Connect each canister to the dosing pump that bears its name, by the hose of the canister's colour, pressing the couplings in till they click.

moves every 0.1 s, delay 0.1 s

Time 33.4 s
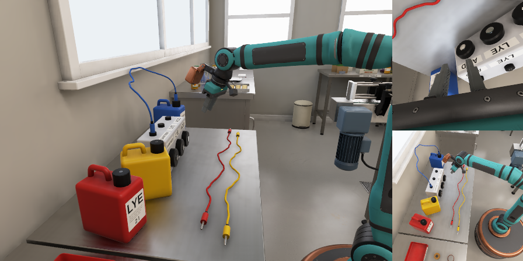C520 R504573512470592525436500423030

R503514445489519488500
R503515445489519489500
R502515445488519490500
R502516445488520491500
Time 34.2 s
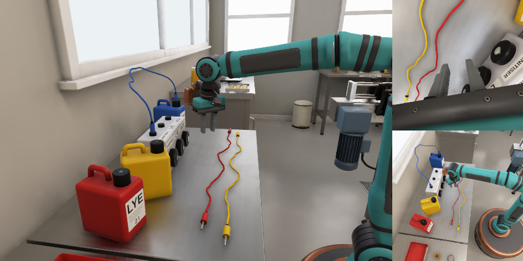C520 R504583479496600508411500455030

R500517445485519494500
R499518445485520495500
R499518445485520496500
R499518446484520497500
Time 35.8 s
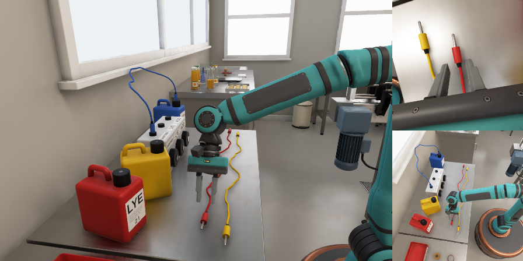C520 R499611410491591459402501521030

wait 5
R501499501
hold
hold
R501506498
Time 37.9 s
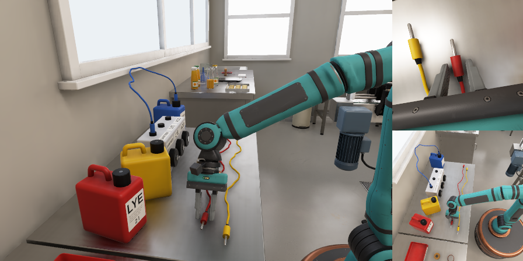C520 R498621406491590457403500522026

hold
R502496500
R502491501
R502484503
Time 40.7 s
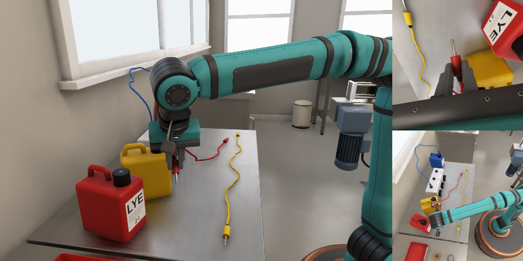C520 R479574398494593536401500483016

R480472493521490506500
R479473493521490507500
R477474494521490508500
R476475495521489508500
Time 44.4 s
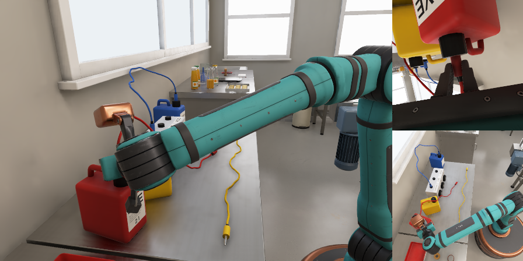C520 R445572397455542579414501450016

R501501501499500500500
R501499501
R502497501
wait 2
R502497500500500501514
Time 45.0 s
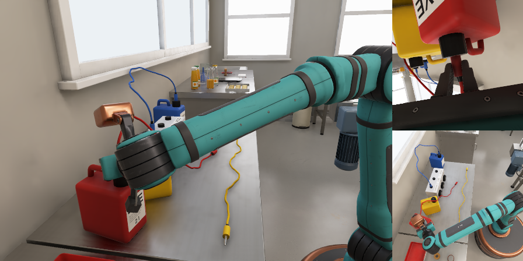C520 R445572397455543578414501450016

hold
hold
R501498501500500500500
R502498499
R508493493
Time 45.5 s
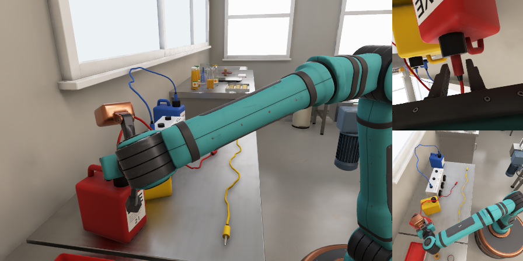C520 R446572397455543578414500450030

R517488485499498499500
R533482480497496498500
R546479482495492496500
R556479492492488494500
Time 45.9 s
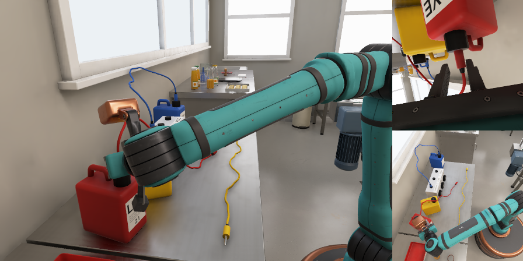C520 R451569393453544577415501448030

R558483505489485492500
R554488516488483490500
R548492522488482489500
R542496525489481488500
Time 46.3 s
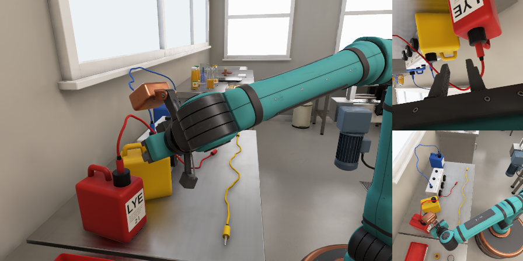C520 R469564393446557562425501434030

R539498528489481488500
R537499530490481488500
R535500532490481488500
R533501533491481487500
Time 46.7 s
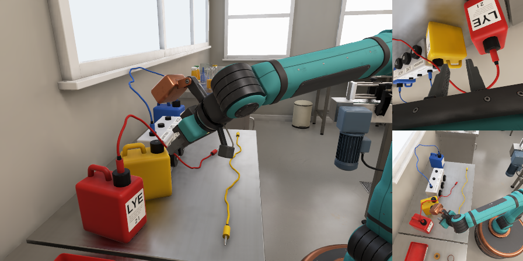C520 R483563403443572540443501418030

R531503535492481486500
R529504536493481486500
R528504537494480486500
R526506538495480485500
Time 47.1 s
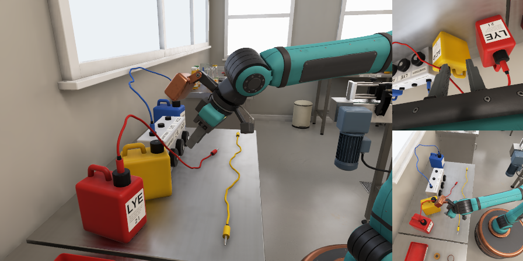C520 R492565413448582524459500409030

R525507539496480485500
R523508539497481484500
R522509540498481485500
R520509541499481484500
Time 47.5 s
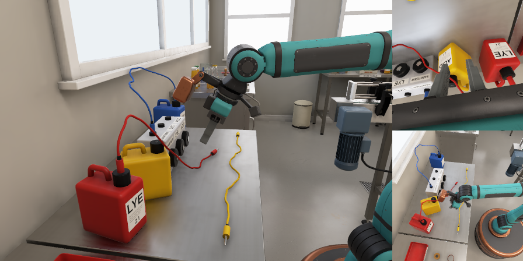C520 R500567425459591508480500402030

R518510541499481484500
R517511542500481484500
R516512542501481484500
R515513543502481484500
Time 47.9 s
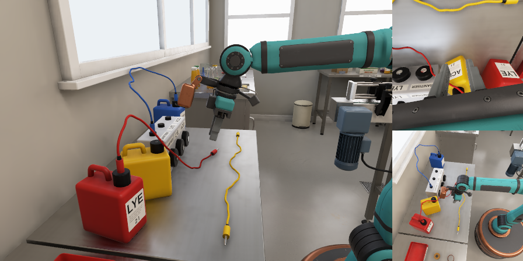C520 R506571438474597499502500400030

R513514542503481484500
R511514543504481485500
R510515543505481485500
R509515543506481485500
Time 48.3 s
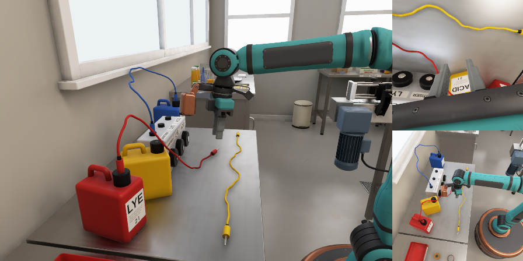C520 R511576452492600498523500403030

R507516543507481485500
R506516543507481485500
R504517543508481486500
R504518543509481486500
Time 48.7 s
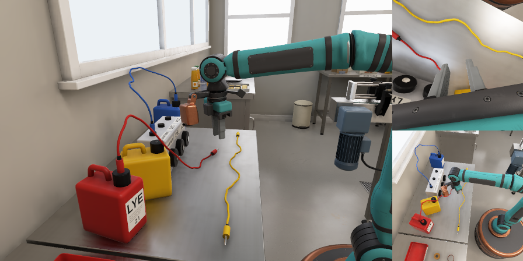C520 R513581466509600504544500410030

R502519542510481487500
R501520542510481488500
R499521543510480488500
R498522545510480490500
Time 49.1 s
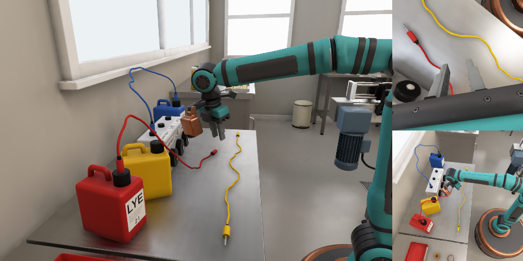C520 R514588480521596517562500422030

R496525548510479491500
R493529552509480493500
R491533556507481495500
R489536554505485497500
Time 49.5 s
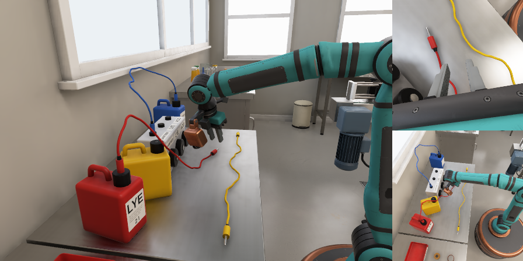C520 R513597495525591531578499438030

R489535549503489499500
R492531539
R495526529
R498516517
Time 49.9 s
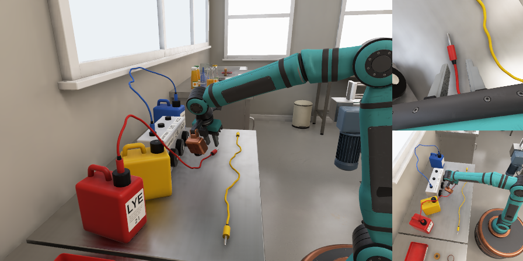C520 R511608511524590537585499448030

hold
R500501502
hold
hold
R502506502
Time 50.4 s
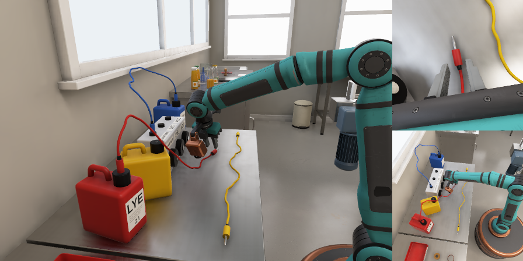C520 R510611514523590537585500448030

R503513505
R505520508
R505522509
R505518507
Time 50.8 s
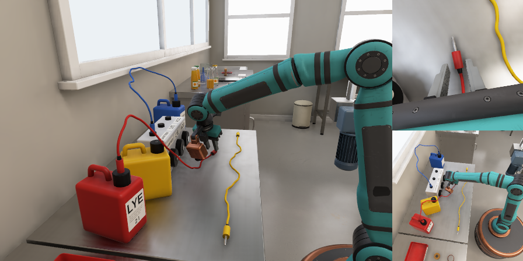C520 R511616516523590537585500448030

R504514506
R503508503
R502505502
hold
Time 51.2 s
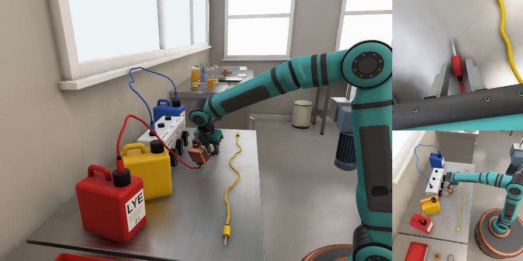C520 R512621518523590537585500448030

hold
R501499500500500501470
hold
hold
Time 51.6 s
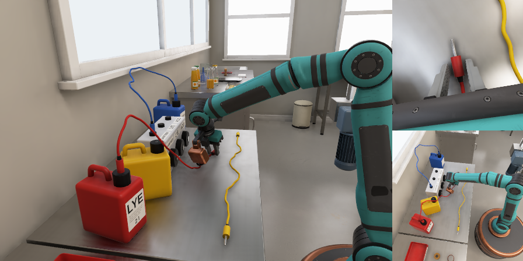C520 R512621518522590537585500448017

hold
R501498499
R500494499
R500488497
R499480496
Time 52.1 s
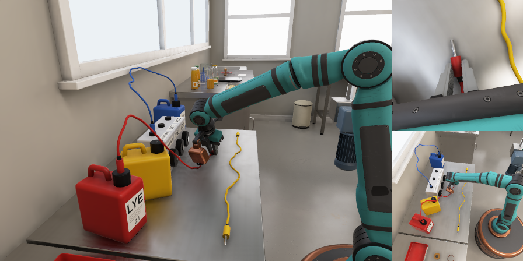C520 R512620518522590537585501448016

R499476495
R499480496
hold
R500495499
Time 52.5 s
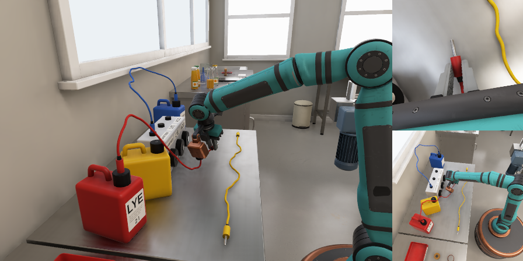C520 R512614517522590537585501448016

hold
hold
R503488499499500500500
R505477497497500501500
R506462495493503504500
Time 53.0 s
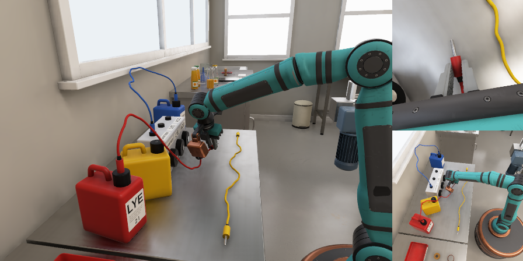C520 R512613517522590537585500448016

R506455492488506507500
R502455492485511510500
R498459492483513511500
R492465493483515512500
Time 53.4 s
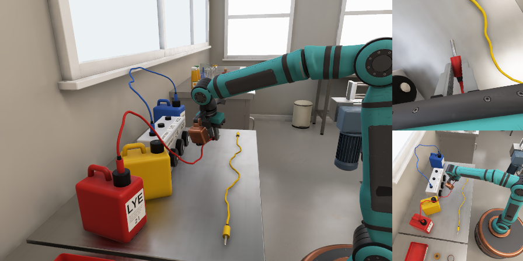C520 R513601515518595527582500443016

R489468494484515512500
R487470494485516513500
R485471494486516514500
R483473494486516515500
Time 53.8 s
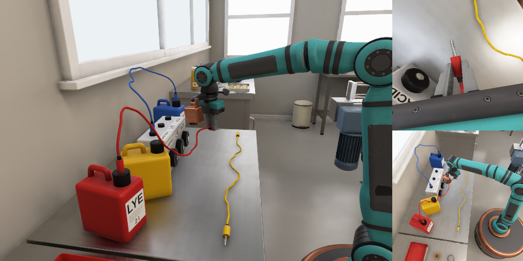C520 R509589512505600505570500428016

R482474494487516515500
R480474494487516515500
R480475494488516516500
R478475495489516517500
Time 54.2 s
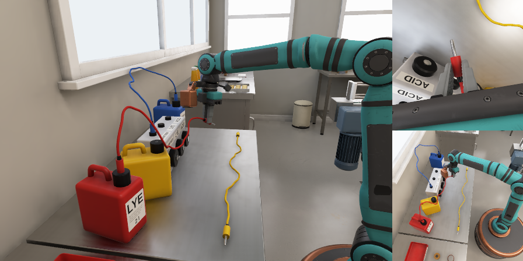C520 R504582511490599493557500418016

R477477495490516517500
R477478495491516517500
R476479495492516518500
R475480495493516519500
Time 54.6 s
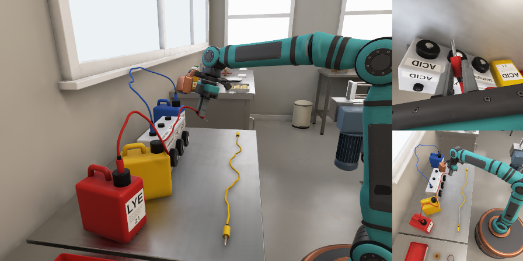C520 R496574510470594486542500409016

R474480494493517519500
R473481495494517519500
R473482495495516519500
R472484495496516520500
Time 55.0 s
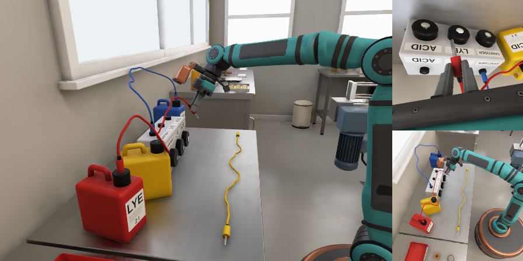C520 R488568509448585487524499403016

R472486495497516520500
R471487495498517520500
R471488495499517520500
R469491495500516520500
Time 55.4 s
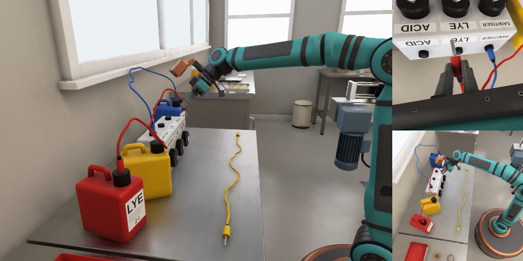C520 R477563508428569497503499400016

R466494494501516520500
R462500495502515519500
R460505494502513516500
R465512496502509511500
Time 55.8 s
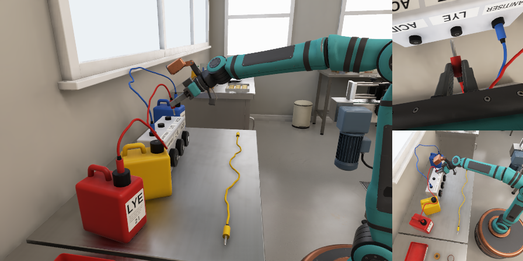C520 R466562507415552512486500401016

R473515497501505507500
R485512499
hold
hold
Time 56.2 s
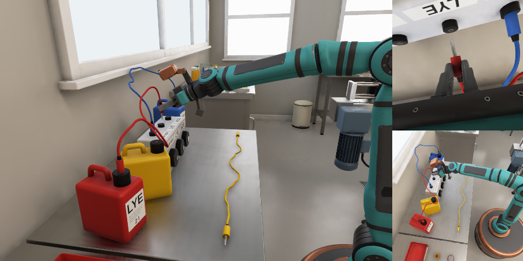C520 R457566507413545518480500402016

R501498499
hold
hold
hold
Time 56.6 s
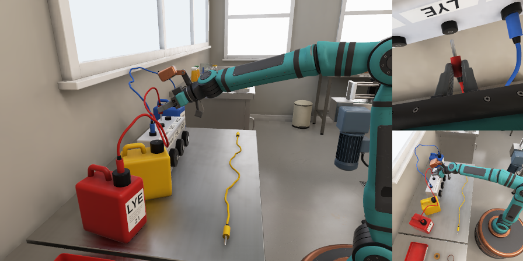C520 R457567507412545518480500402016

hold
R501499499
hold
hold
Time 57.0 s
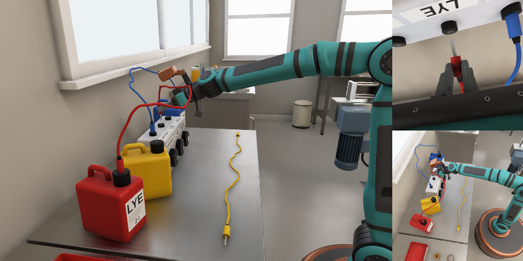C520 R457567507412545518480500402016

R501498499
hold
hold
hold
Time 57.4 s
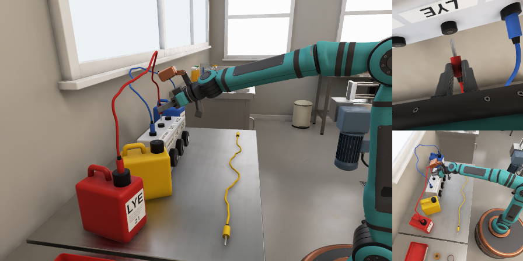C520 R457567506412545518480500402016

hold
hold
hold
hold
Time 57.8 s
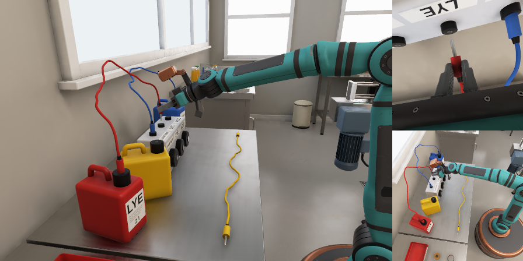C520 R457567506412545518480500402016

hold
hold
R500503500500501502500
R500507500500501503500
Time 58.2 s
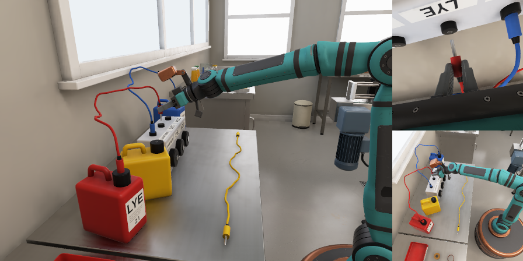C520 R457567506412545518480500402016

R500513500
R501515500
R501517500
R501517500
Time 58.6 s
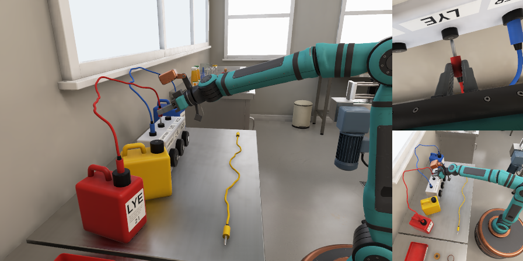C520 R456570507412543519479499402016

R500515500500500499500
R500514500500500498500
R499514500499500497500
R499511500
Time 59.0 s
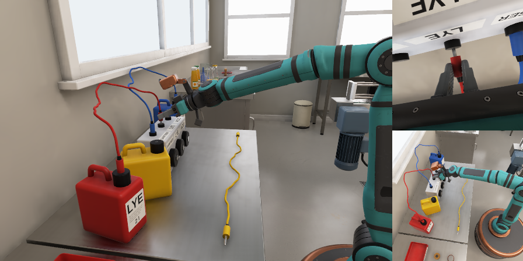C520 R456574507412543519479499402016

R499511500499500497500
R499512500
R499513500
R499514500
